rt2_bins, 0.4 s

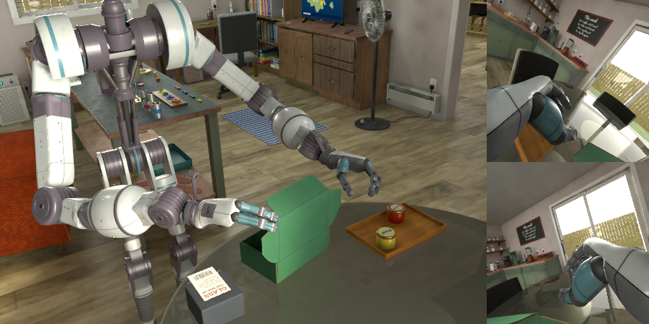R 769 110 265, 29 84 -46, 87 -4 49, 42, tips 21 27 153, 30 89 155, 6 89 154. L 665 509 174, 81 -42 -41, -48 -87 -6, 42, tips 21 -27 153, 30 -89 155, 6 -89 154. Camera 1587 -345 881, -81 40 -43, 48 88 -8

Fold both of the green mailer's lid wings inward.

0 140 115 99 136 167 87 165 128 128 128 128 128 128 128 128 128 138 131 126 127 143 135 164 128 128 128 128 128 128 128 128 128
